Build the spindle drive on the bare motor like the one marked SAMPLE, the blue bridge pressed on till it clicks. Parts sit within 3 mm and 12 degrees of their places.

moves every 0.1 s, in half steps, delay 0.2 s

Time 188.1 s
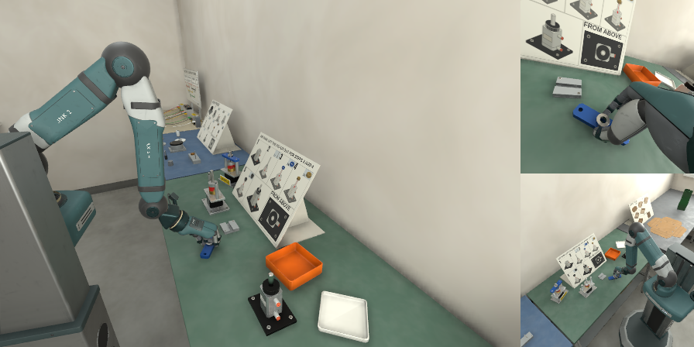C525 R455644430504595532599499489015t516524624i515565626m507544566e425508413

Rt500506499i501494499
Rm500500501
Rt499506499
Rt499505499i501494499m500500502
Rt499504499i501495499
Rm500499502
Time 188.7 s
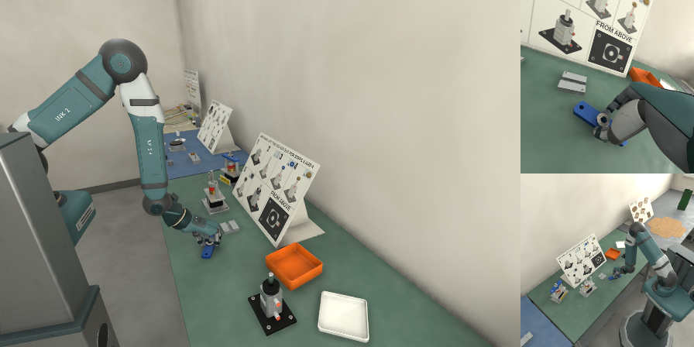C525 R455644430501597526600499497016t516524624i515565626m507545565e424506413

hold
Rm500500502
Rt498504500i500496499
Rt498503500m500500502
Ri500497499m500500502
Rm500500502
Rt499504499i501495499m500500502
Rt499509498i501490498
R500498500t500515496i503484495m500500498
R498478501t500520494i503479493m500500497
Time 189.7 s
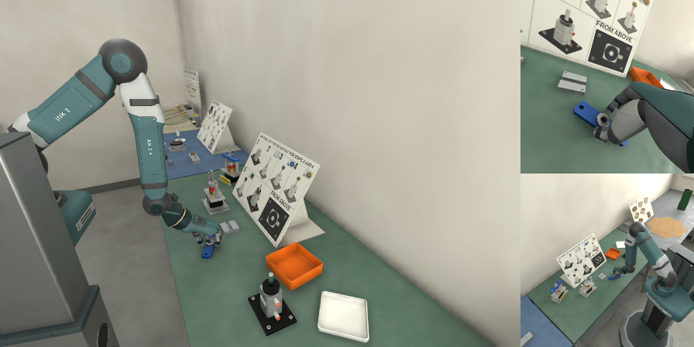C525 R455644430501597526600500497015t516524625i515566626m507544570e424506413

R498454505500498500500t501517495i503483494
R498428523500494500500t501511498i502489497m500500497
R499412545500488500500t501510498i502490497m500500497
R494414569498480501500t501512497i501488496m500500497
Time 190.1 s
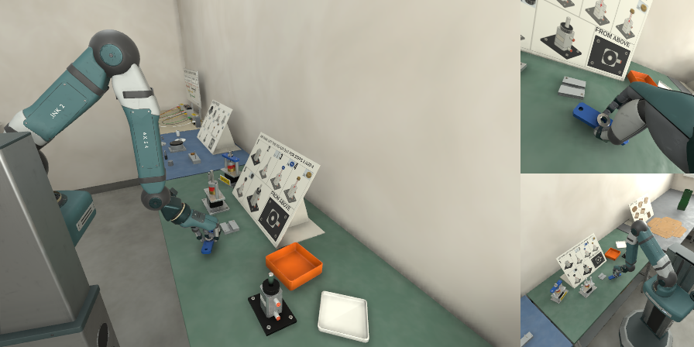C525 R455638431501597526600500498014t515525624i515564625m507544567e420502412

R492426587498476501500t502515497i502486496m500501497
R493434598500474500500t502517496i502484496
R493434603500476500500t502519495i503483495
R491434604500476500500t502520494i503480493
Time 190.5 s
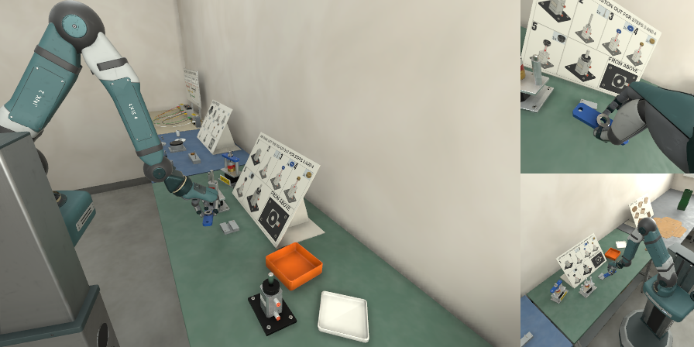C525 R454621445497597525599500512015t515525624i516564625m507544564e404488413

R489434604500476500500
R489434604500478500500
R488436603500478500500
R488436603500480500500
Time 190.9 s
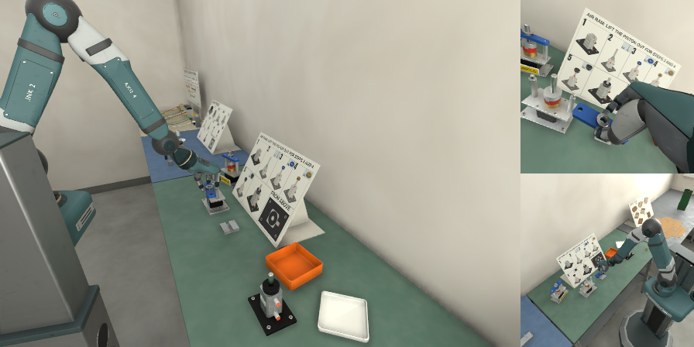C525 R452608465493597523596500529014t515525624i516564626m507545563e393483415

R489438600500482500500
R489452591500484500500
R489474576500486500500
R492508554502490499500
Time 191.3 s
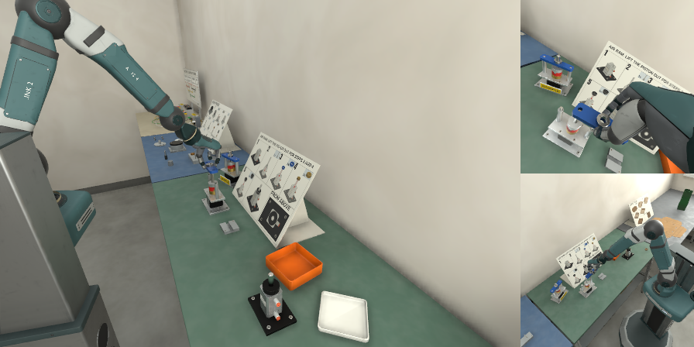C525 R451597483490597522591500541014t515525624i516564626m507545563e386481417

R494534536t503520494
R497544517
R497540508500498500500
R498524501
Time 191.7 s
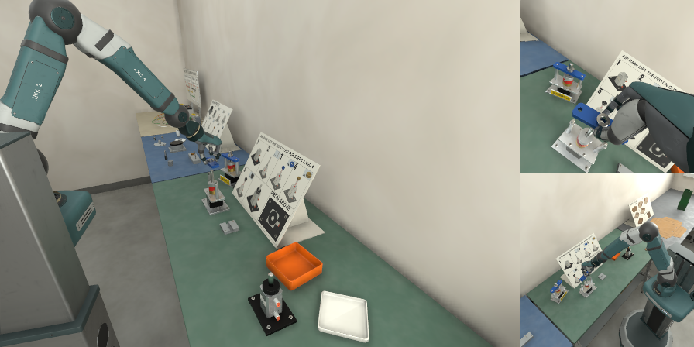C525 R449598495489597521588500547014t515525624i516564626m507545563e388484423

hold
hold
hold
hold
R499504498506508504500
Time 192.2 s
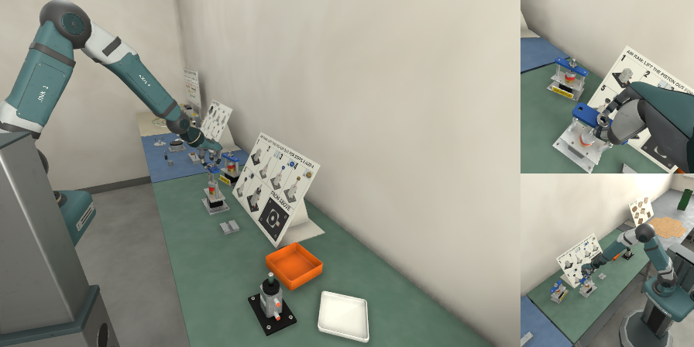C525 R449602495489597521588500548014t515525624i516564626m507545563e391486426

R501508497511514506500
R501510497509512505500
R502512499503506503500
R500512500
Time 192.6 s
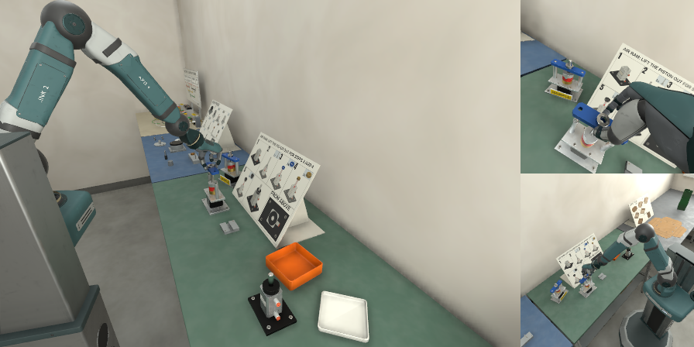C525 R449603495488596526591500542014t515525624i516564626m507545563e391486426

R500510500t504520494i502481493
R499506498
hold
R500500500
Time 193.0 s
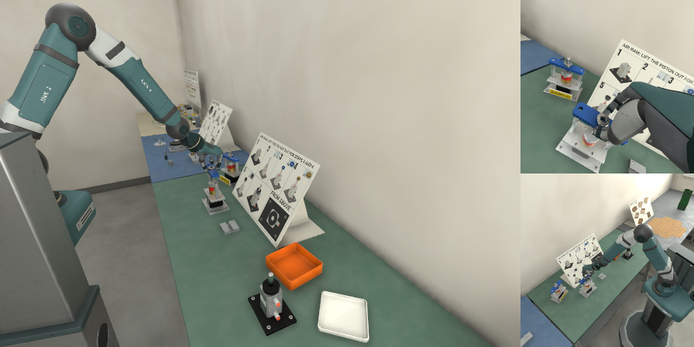C525 R449606495488596527591500541014t516525624i515564625m507545563e392487427

hold
Rt500520494
hold
hold
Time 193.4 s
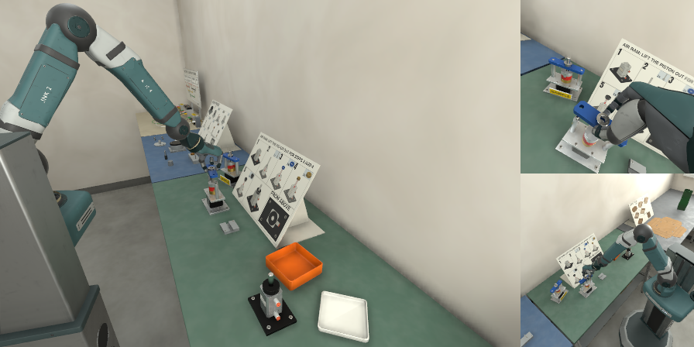C525 R449606495488596527591500541014t518526624i515564625m507545563e393488427

R500508500497494497500
R499516503493490494500
R499520503491486495500
R499520503491488495500
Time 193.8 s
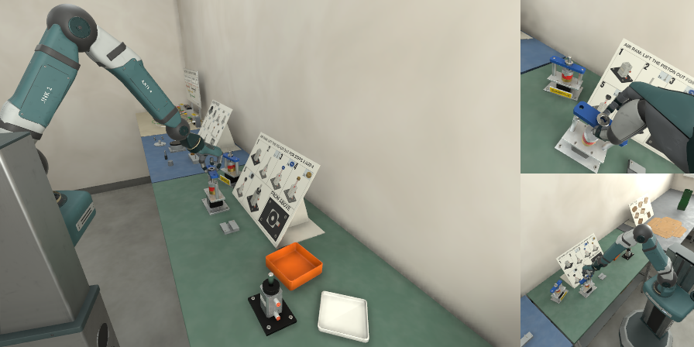C525 R449607495488596525590500543014t517526624i515565625m507545563e393488427

R498516501494492496500
R500512500497496499500
R500510500
R500510500
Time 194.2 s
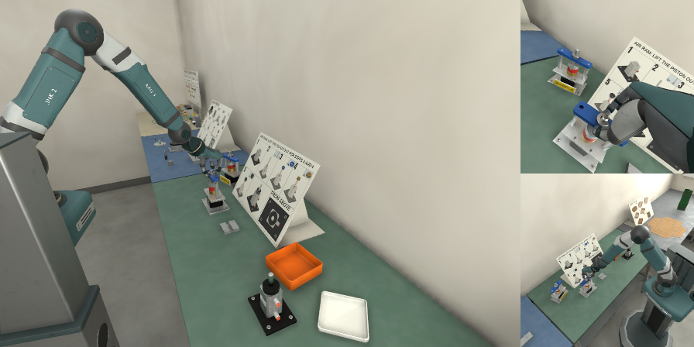C525 R449611495489598519587500550014t517526624i515565625m507545563e395490430

R500508500
R500506500
R499506498t500519494
hold
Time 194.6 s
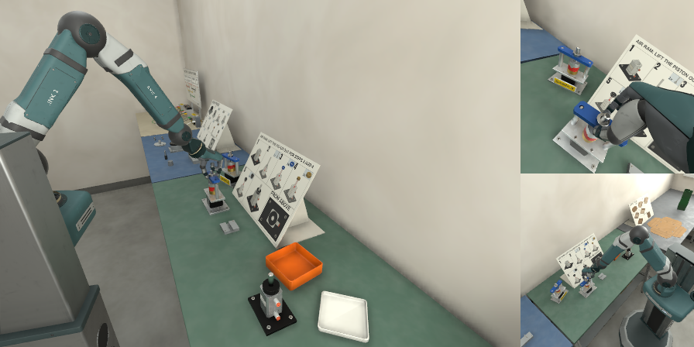C525 R449613495489598519587500550014t517526624i515564625m507545563e396491431

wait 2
R500502500t500510498i502490497
Rt500500501i500499500
Rt500498500i500502500
Rt500497500i500504500
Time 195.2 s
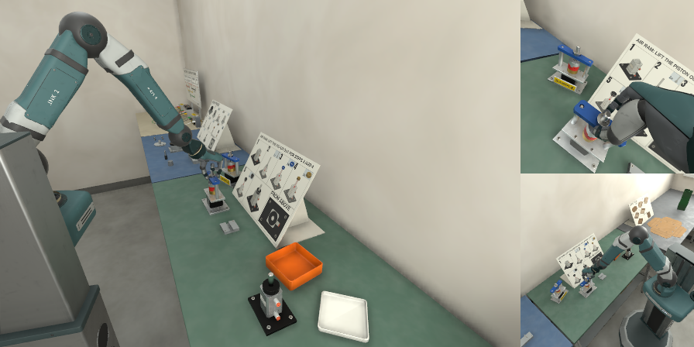C525 R449613495490598519587500550015t517525624i515565625m507545563e396491431

hold
hold
Rt499501500i500503500m500499504
Ri500502500m500498507
R500496500m500498508
